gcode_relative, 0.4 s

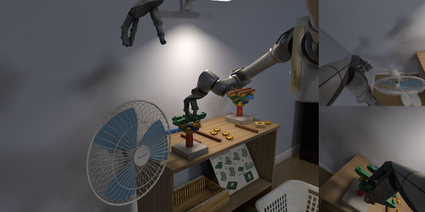R 562 -181 234, -2 -1 -100, 82 -58 -1, 13, tips 16 36 134, 26 64 135, 7 65 135, -11 47 60. L 600 271 629, 0 0 -100, -100 0 0, 104, tips 9 10 133, 25 -112 135, 6 -113 135, -11 -113 131. Base. Camera 272 1029 629, 35 -90 -26, -94 -35 -5

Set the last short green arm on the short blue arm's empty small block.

T1 G91 G1 X0.5 Y-0.4 Z-3.5 A-0.7 B-0.7 C0.3 S0.0
T1 M100 (thumb) 0.0 -0.1 0.0
